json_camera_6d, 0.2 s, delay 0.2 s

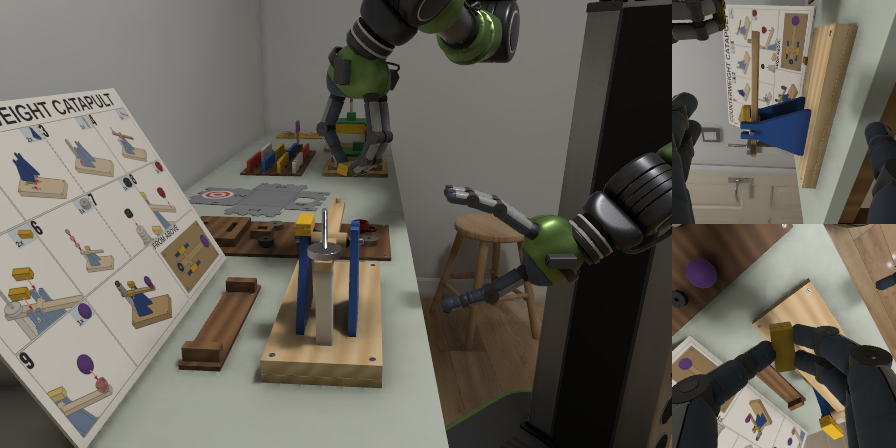R 21 -85 698, -7 96 26, 81 21 -55, 10, tips 0 -14 143, 12 13 146, -12 13 146. L 150 34 638, -100 1 8, 3 95 31, 126, tips 0 75 145, 12 -74 147, -12 -74 147. Base. Camera 1069, 0 -95 -31
{"right": {"position": [0.021, -0.085, 0.698], "rotation": [0.585, -0.173, 0.792, 0.808, 0.209, -0.551], "gripper": 0.010, "thumb": [0.000, -0.014, 0.143], "index": [0.012, 0.013, 0.146], "middle": [-0.012, 0.013, 0.146]}, "left": {"position": [0.150, 0.034, 0.638], "rotation": [0.069, -0.311, 0.948, 0.033, 0.950, 0.310], "gripper": 0.126, "thumb": [0.000, 0.075, 0.145], "index": [0.012, -0.074, 0.147], "middle": [-0.012, -0.074, 0.147]}, "base": [0.000, 0.000, 0.000]}

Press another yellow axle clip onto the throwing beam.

{"right": {"position": [0.024, -0.065, 0.605], "rotation": [0.269, -0.214, 0.939, 0.958, 0.160, -0.238], "gripper": 0.000, "thumb": [0.000, 0.024, 0.116], "index": [0.012, -0.023, 0.124], "middle": [-0.012, -0.022, 0.125]}, "left": {"position": [0.150, 0.034, 0.638], "rotation": [0.069, -0.312, 0.948, 0.034, 0.950, 0.310], "gripper": 0.126, "thumb": [0.000, 0.075, 0.145], "index": [0.012, -0.074, 0.147], "middle": [-0.012, -0.074, 0.147]}, "base": [0.000, 0.000, 0.000]}
